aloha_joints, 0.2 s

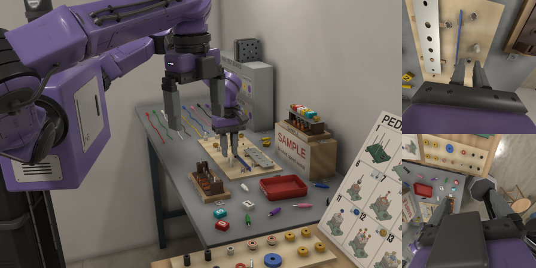R joints 155 54 53 110 87 121 -126, 410 -246 313, 1 0 -100, -76 -65 0, 94. L joints 119 45 49 108 83 77 -42, 485 208 44, 0 0 -100, -95 -30 0, 22. Torso joints 698. Base. Camera 441 -968 545, -3 94 -35, 100 1 -6
[2.074, 0.784, 0.851, 1.878, 1.441, 1.351, -0.738, 0.23, 2.711, 0.947, 0.928, 1.919, 1.510, 2.113, -2.192, 1.00, 0.698, 0.000, 0.000, 0.000]

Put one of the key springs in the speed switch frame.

[2.043, 0.777, 0.846, 1.869, 1.429, 1.319, -0.720, 0.23, 2.712, 0.948, 0.928, 1.920, 1.510, 2.113, -2.191, 1.00, 0.698, 0.000, 0.000, 0.000]
